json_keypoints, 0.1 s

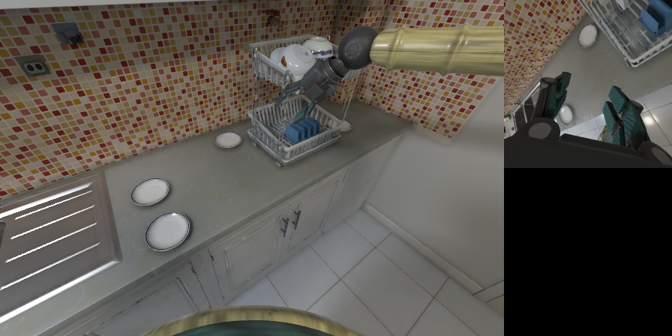R 738 -129 1200, 33 53 -78, -23 -76 -61, 67. Base. Camera 135 -1 1494, 74 -1 -67, -2 -100 0
{"arm": {"points": [698.3, -192.4, 1294.3, 747.8, -95.8, 1227.1, 727.5, -161.9, 1173.8]}, "base": [0.0, 0.0, 0.000]}

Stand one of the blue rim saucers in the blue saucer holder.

{"arm": {"points": [697.5, -193.4, 1294.8, 746.9, -96.5, 1227.9, 726.8, -162.5, 1174.4]}}
